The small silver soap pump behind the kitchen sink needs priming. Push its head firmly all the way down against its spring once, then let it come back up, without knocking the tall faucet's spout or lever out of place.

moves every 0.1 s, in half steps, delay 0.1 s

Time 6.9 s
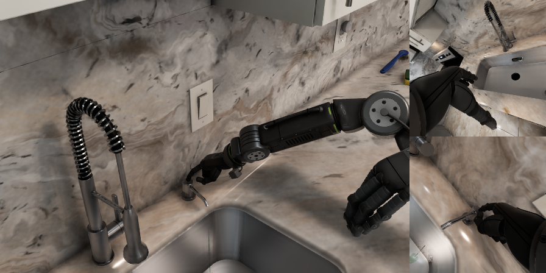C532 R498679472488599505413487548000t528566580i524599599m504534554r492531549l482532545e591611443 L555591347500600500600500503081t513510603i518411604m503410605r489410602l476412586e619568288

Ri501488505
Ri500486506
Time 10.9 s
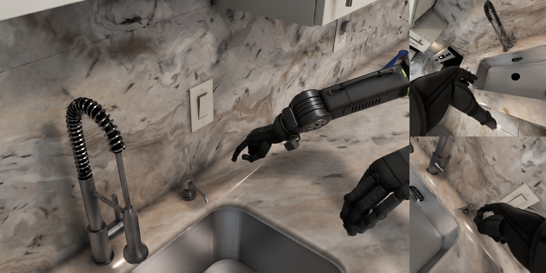C532 R527650456492600504413491548000t528566580i524592602m504534554r492531549l482532545e625591446 L554591347500600500600500503081t513510603i518411604m503410605r489410602l476412586e619569288

hold
hold
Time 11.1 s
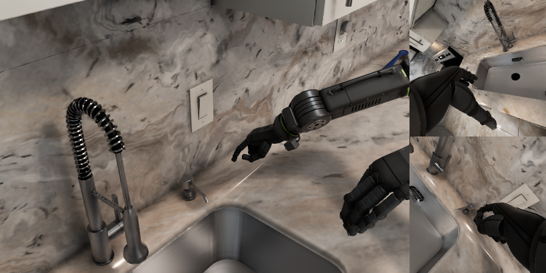C532 R527650456492600504413491548000t528566580i524592602m504534554r492531549l482532545e624591446 L554591347500600500600500503081t513510603i518411604m503410605r489410602l476412586e619569288

hold
hold
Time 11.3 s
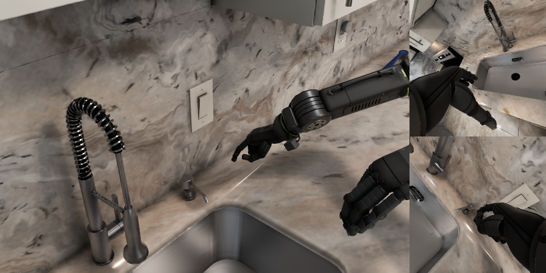C532 R527650456492600504413491548000t528566580i524592602m504534554r492531549l482532545e624591446 L554591347500600500600500503081t513510603i518411604m503410605r489410602l476412586e619569288

hold
hold
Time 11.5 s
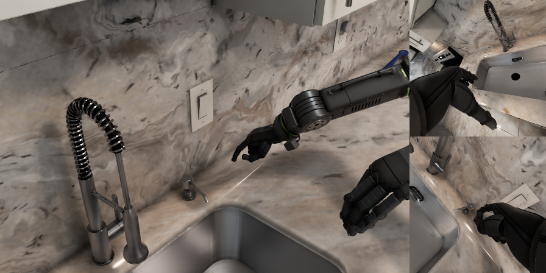C532 R527650456492600504413491548000t528566580i524592602m504534554r492531549l482532545e624591446 L554591347500600500600500503081t513510603i518411604m503410605r489410602l476412586e619569288

hold
hold
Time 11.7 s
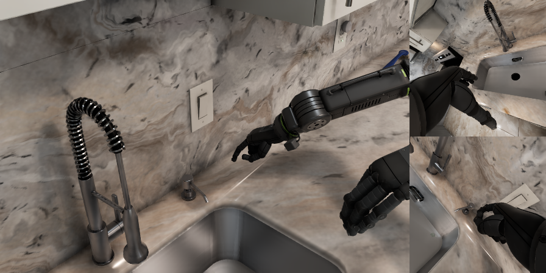C532 R527650456492600504413491548000t528566580i524592602m504534554r492531549l482532545e624591446 L554591347500600500600500503081t513510603i518411604m503410605r489410602l476412586e619569288

hold
hold
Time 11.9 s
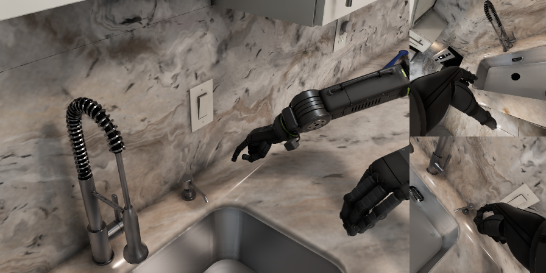C532 R527650456492600504413491548000t528566580i524592602m504534554r492531549l482532545e624591446 L554591347500600500600500503081t513510603i518411604m503410605r489410602l476412586e619569288

hold
hold
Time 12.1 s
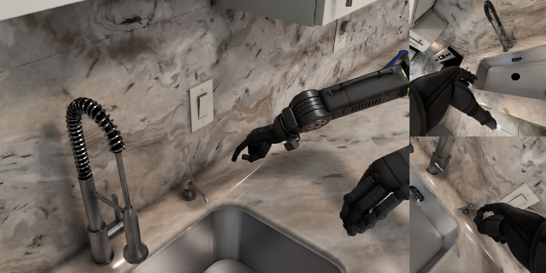C532 R527650456492600504413491548000t528566580i524592602m504534554r492531549l482532545e624591446 L554591347500600500600500503081t513510603i518411604m503410605r489410602l476412586e619569288

hold
hold
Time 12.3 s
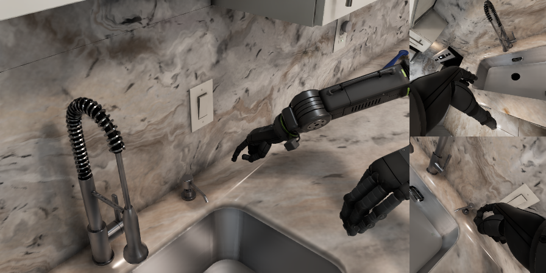C532 R527650456492600504413491548000t528566580i524592602m504534554r492531549l482532545e624591446 L554591347500600500600500503081t513510603i518411604m503410605r489410602l476412586e619569288

hold
hold
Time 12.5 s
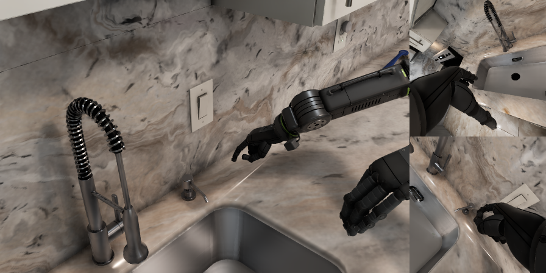C532 R527650456492600504413491548000t528566580i524592602m504534554r492531549l482532545e624591446 L554591347500600500600500503081t513510603i518411604m503410605r489410602l476412586e619569288

hold
hold
